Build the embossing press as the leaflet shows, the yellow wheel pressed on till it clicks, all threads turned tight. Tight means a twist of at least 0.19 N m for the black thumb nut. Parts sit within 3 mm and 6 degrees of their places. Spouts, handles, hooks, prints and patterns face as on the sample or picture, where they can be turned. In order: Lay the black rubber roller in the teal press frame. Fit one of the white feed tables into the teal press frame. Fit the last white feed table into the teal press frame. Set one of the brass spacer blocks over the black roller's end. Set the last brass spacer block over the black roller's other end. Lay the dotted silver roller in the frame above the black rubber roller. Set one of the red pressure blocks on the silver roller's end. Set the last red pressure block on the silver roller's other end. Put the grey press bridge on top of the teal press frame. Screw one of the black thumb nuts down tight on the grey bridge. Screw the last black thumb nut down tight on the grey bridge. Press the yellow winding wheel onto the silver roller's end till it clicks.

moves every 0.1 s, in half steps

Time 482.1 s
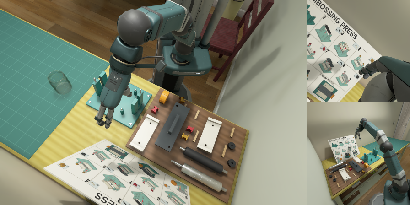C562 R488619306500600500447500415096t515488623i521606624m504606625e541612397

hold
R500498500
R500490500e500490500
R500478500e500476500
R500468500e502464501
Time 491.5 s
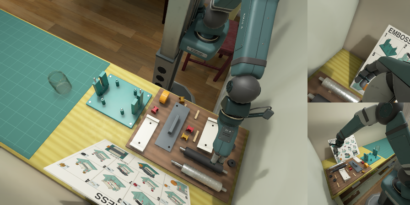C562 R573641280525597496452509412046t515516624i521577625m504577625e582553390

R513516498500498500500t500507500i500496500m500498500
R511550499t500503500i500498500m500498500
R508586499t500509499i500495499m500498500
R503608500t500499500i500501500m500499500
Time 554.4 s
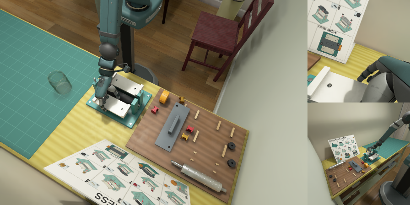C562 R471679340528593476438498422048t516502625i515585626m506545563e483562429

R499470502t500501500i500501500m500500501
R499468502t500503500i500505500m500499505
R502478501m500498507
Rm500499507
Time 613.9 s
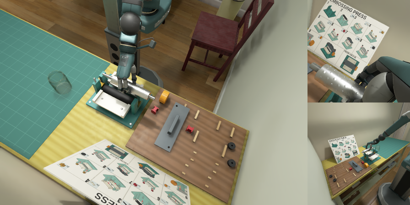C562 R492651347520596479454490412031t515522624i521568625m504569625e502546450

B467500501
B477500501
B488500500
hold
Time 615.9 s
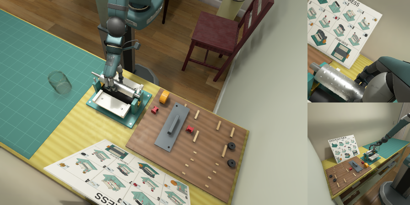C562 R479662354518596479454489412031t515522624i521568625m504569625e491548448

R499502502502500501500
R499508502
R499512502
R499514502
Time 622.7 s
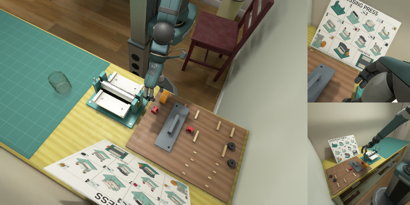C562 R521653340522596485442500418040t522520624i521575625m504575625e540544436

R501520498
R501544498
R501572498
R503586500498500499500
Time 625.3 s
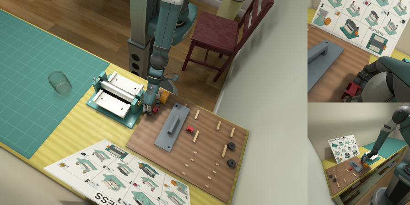C562 R521688339523596484442500419031t521526625i523572625m504573625e532557408

Rt500508499i500497500
Ri500497501
Rt500504500i500497500
Rt500507499i500497500
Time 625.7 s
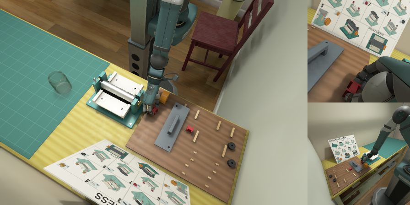C562 R521688340523596484442500419025t521532625i523571626m504573625e532557408

Rt501508499i500496500
Rt502509498
Rt502509498
Rt502507498
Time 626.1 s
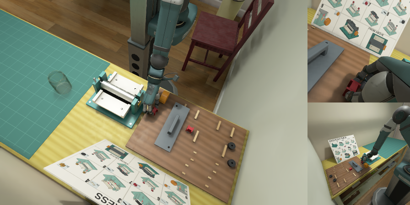C562 R521687340523596484442500419023t523535625i523573627m504573625e532557408

R500498500t501505498
R500482500
R500466497
R501462477500498500500
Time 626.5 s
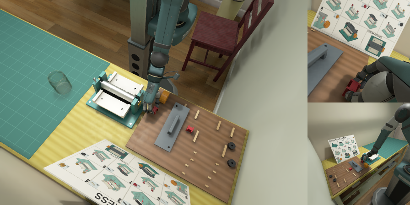C562 R521683339523596484442500419023t523534624i523573627m504573625e533555411

R501472456500496500500
R501492453
R502508467500498500500
R502510486
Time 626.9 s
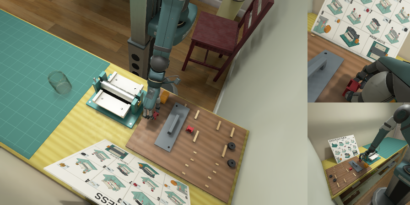C562 R521682331523596485443501418023t523534624i523573627m504573625e534556409

R501504496
hold
hold
R500516500499498502500
R498530499500498503500
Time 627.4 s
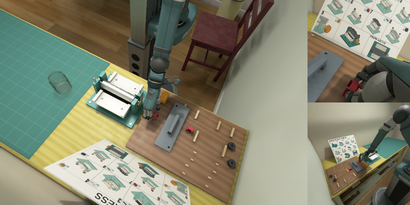C562 R521683331523596484444500417023t523534624i523573627m504573625e533557408

R500530497503494505500
R498520496505488507500
R500508497507482514500
R501502498508476518500
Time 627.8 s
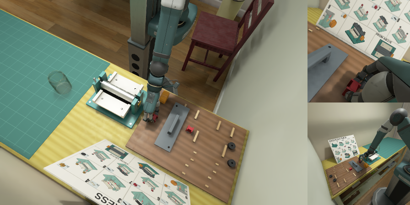C562 R521688330518598489450500413024t523534624i523572627m504573625e533560404

R503500497510470519500
R501500496509470521500
R501500496507470522500
R503500497507468522500
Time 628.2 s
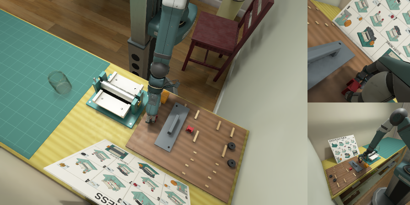C562 R521688330505600498470499405024t523534624i523572627m504573625e533560404

R503500497506468521500
R503500497503470521500
R503500500503470521500
R503500500502470523500
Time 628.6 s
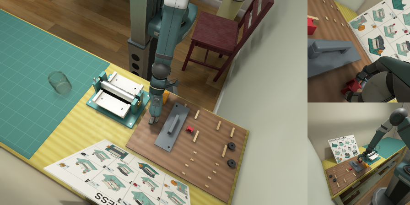C562 R520687330490599500492500400024t523534624i523572627m504573625e534560404

R504500498500470521500
R504500498499470523500
R504500501498470524500
R504500501496470523500
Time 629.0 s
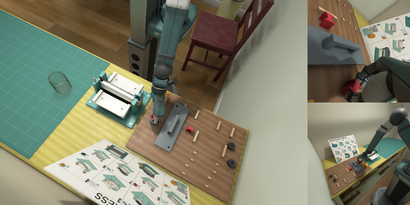C562 R521687329474596496514499401024t523534624i523572627m504573625e535560404

R504500501495472525500
R504500501495472525500
R503502503492472525500
R503502503491474526500
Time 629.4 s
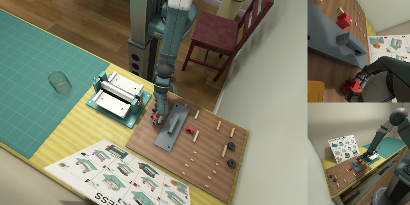C562 R521687329459590485534500406024t523534624i523572627m504573625e536560404

R503502503488474526500
R503502503488476526500
R502504504485478527500
R503504505485480527500
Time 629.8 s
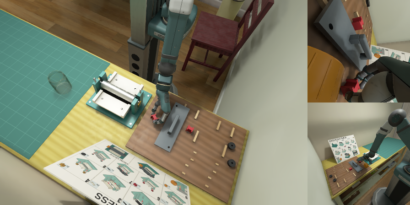C562 R521687329447579469550500414024t523534624i523573627m504573625e537561402

R503504505484480525500
R505504504484484525500
R503502503486488520500
R500502503491492513500
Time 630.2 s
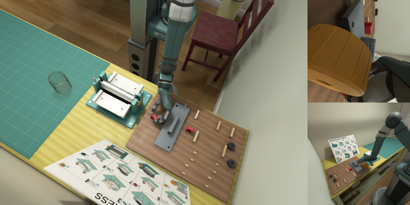C562 R521687329439565454560500420024t523534624i523573627m504573625e537565398

R499502502494496508500
R500500500497498503500
R500500500
hold
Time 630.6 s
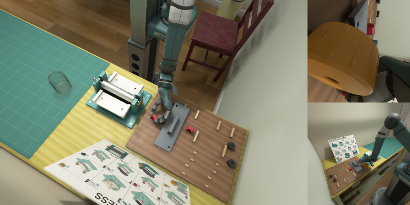C562 R521687329438561451562500421024t523534624i523573627m504573625e537565397

R500498500
R500476500
R501450498
R508422497500498500500
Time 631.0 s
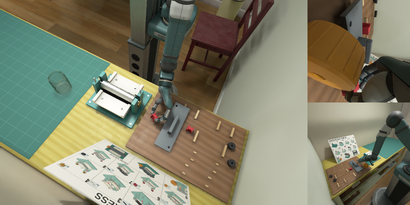C562 R522682329438561451562500422024t523534624i523573627m504573625e538562401

R518406492500496500500
R534400482500492500500
R551406475501490498500
R565420467501486498500
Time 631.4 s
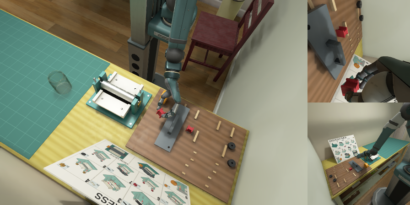C562 R528662326441562448566500425024t523534624i523573627m504573625e542551417

R578432461501484498500
R587448456500482500500
R594458454500480500500
R598470453501480498500
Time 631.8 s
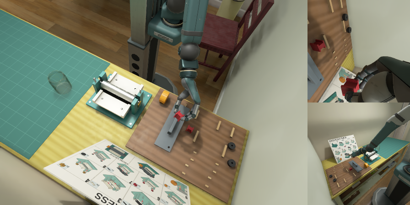C562 R545651317448562442575500434024t523534624i523573627m504573625e547548422

R600478451501482498500
R603486451501482498500
R603492451501482498500
R604496452501484498500
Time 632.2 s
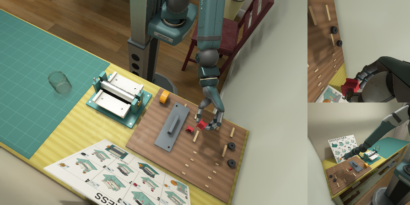C562 R565647306456563437583501444024t523534624i523573627m504573625e552551418

R604498452501484498500
R604498452501484498500
R604500452498486499500
R601500452498486499500
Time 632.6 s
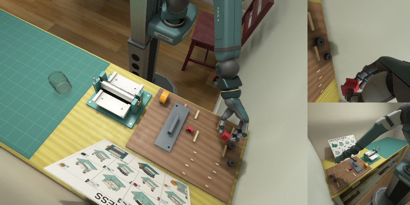C562 R586647296463564433588501453024t523534624i523573627m504573625e559556410

R593500456501488498500
R574500466501490498500
R554500477
R529498491
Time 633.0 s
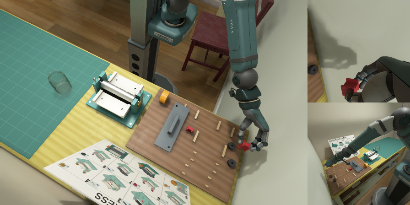C562 R601647288468565431591501459024t523534624i523573627m504573625e565562404

R513500498500498500500
hold
hold
hold
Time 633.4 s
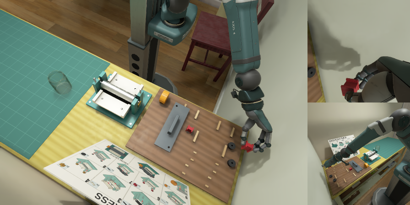C562 R603647287469565431591501459024t523534624i523573627m504573625e566563403

B497500500
B491500500
B483500500
B476500500
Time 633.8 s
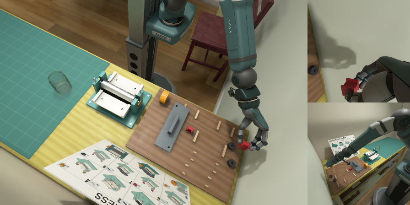C562 R599647289469565431591501459024t523534624i523573627m504573625e563563405

B469500500
B462500500
R499498502 B456500500
B451500500
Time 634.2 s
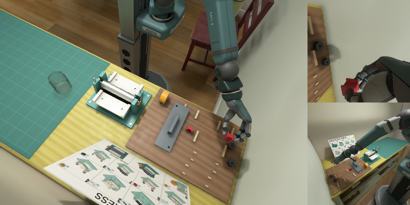C562 R584647297469565431591501459024t523534624i523573627m504573625e549563412

B446500500
B441500500
B436500500
B432500500
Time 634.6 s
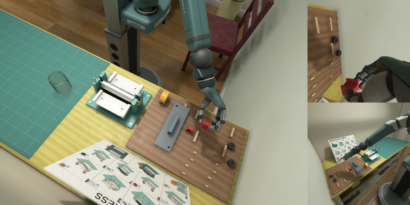C562 R563647309469565431591501459024t523534624i523573627m504573625e528563423

B429500500
B427500500
B426500501
B424500501
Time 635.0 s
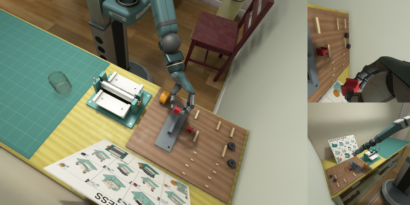C562 R536647323469565431591501459024t523534624i523573627m504573625e502563437

B423500500
B424500500
B425500500
B426500500
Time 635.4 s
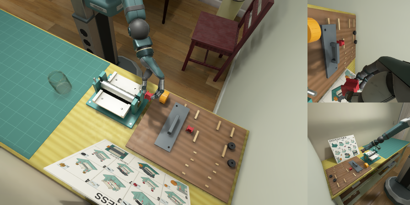C562 R508647338469565431591501459024t523534624i523573627m504573625e474563452

B428500500
B431500500
B435500500
B439500500
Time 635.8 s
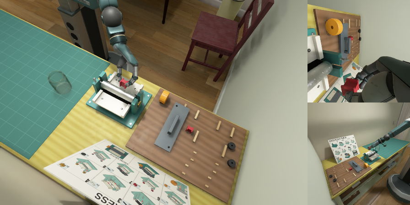C562 R483647352469565431591501459024t523534624i523573627m504573625e449563466

B443500500
B447500500
B454500500
B460500500
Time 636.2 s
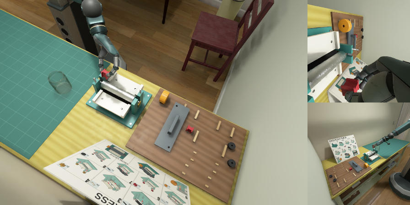C562 R464647362469565431591501459024t523534624i523573627m504573625e429563476

B466500500
B472500500
B480500501
B487500501
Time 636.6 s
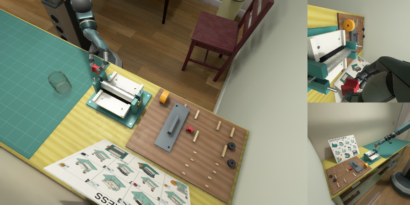C562 R455647367469565431591500460024t523534624i523573627m504573625e419563482

hold
hold
hold
hold
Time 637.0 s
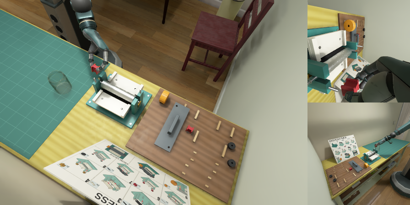C562 R455647367469565431592501460024t523534624i523573627m504573625e417563483

hold
R500508503494498500500
R502518504489496501500
R503534505483494501500
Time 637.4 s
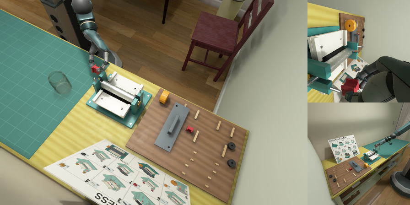C562 R455649368470561427592499461024t523534624i523573627m504573625e418563482

R502544507482494503500
R502544507487496502500
R502534504493498502500
R502518501
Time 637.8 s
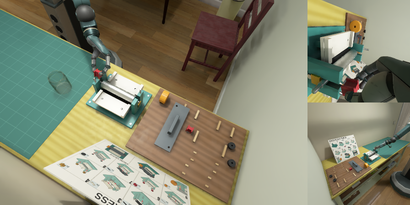C562 R456657368471554421593497464024t523534624i523573627m504573625e419566479

R500506500
hold
hold
R498508499501502498500
R500516497503502497500
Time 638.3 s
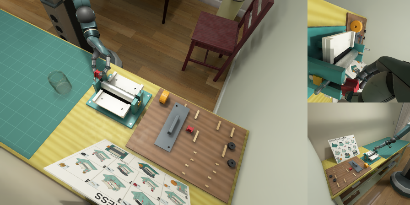C562 R456658368471555422593497463024t523534624i523573627m504573625e419567479

R500526494
R500530494500500500500
R498534496499500502500
R498534496
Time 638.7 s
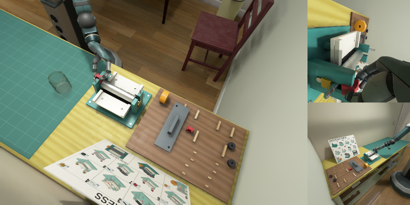C562 R455665367471555422593497463024t523534624i523573627m504573625e420571476

R497524497
hold
R500500500
hold
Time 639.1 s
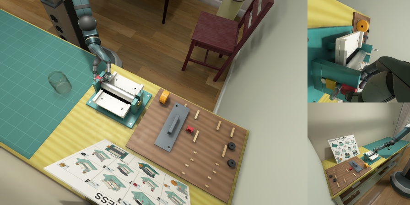C562 R455667367471555422593497463023t523534624i523573627m504573625e421572474

Rt502493500i498503499m500501500
Rt504493500
Rt506492500i498503499
Rt501492500i498501499
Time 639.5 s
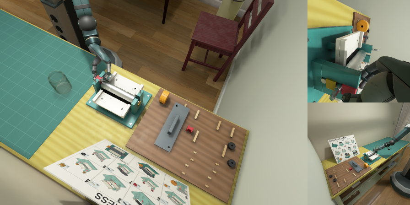C562 R455667367471555422593497463033t527527624i521575626m504574625e421572474

Rt497494500i499498499
Rt495496500i500497499
Ri501498500
hold
Ri501499500
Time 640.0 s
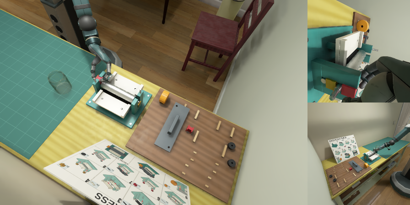C562 R455667367471555422593497463037t523522624i521573625m504574625e421572474

hold
Ri500498500
hold
Ri499497500
R500496500
R500478500
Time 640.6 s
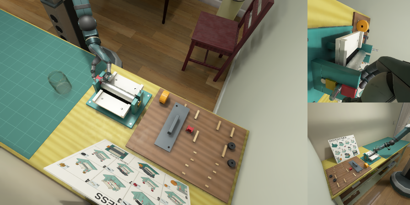C562 R455667367471555422593497463036t523522624i521572626m504574625e421572474

R503454500
R518434494507502495500i500499500
R540428484516502490500t499500501i500501500
R560444475526504488500
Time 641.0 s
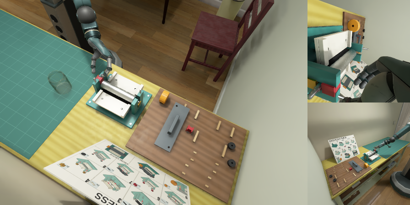C562 R459655365472560425592496462036t523522624i521571625m504574625e420568478

R573466470532506488500t499500500
R580486468533508486500
R583492468533510486500i500501500
R580498471532510488500
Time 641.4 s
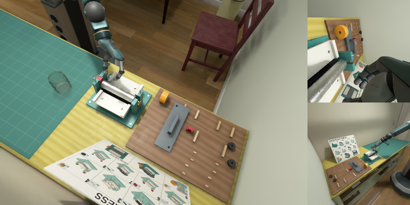C562 R475651359475578443590497456036t522522624i521572625m504574625e426576474

R573498473528510489500
R559498480522510493500
R541496485515506495500
R522496493
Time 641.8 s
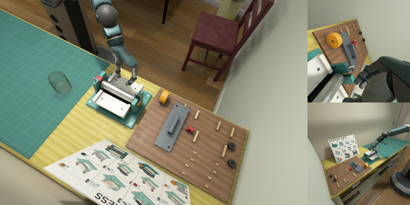C562 R487651355476588459586500450036t522522624i521573625m504574625e433591467

R508498499501500498500
R502498501
hold
hold
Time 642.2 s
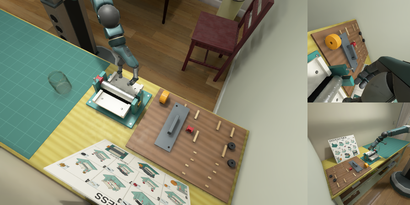C562 R488651355476588459586500449036t522522624i521573625m504574625e433593466

B506500500
B515500500
R504502498500500500500 B527500500
B538500499
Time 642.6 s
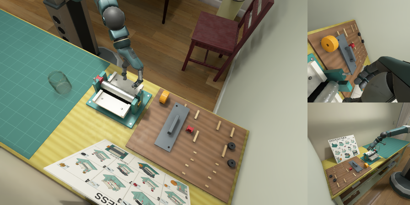C562 R494651352476588459586500449036t522522624i521573625m504574625e438593464

R501502498 B548500499
B555500499
B561500499
B566500499
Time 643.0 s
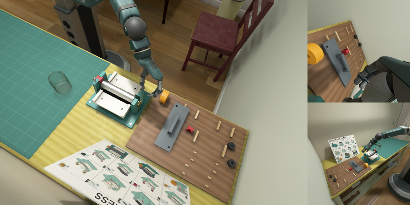C562 R514651341476588459586500449036t522522624i521573625m504574625e457593453

B569500499
B571500499
B570500499
B566500499
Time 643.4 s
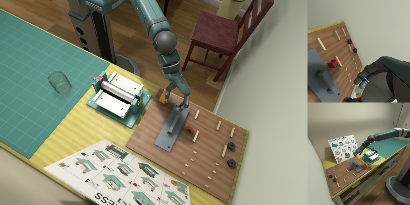C562 R540651326476588459586500449036t522522624i521573625m504574625e483593440

B561500499
B554500499
B546500500
B536500500
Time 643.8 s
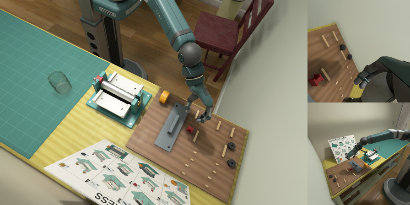C562 R559651316476588459586500449036t522522624i521573625m504574625e503593428

B526500500
B515500500
hold
hold
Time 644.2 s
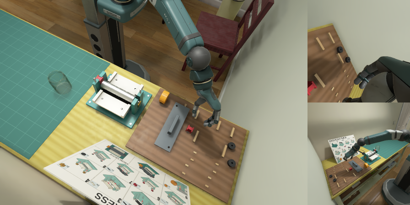C562 R563651313476588459586500449036t522522624i521573625m504574625e509593425

hold
hold
hold
R502522501
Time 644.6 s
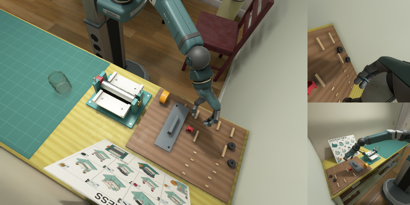C562 R563651313476588459586500449036t522522624i521573625m504574625e509593425

R500546503
R503574505
R505590504
R502596504
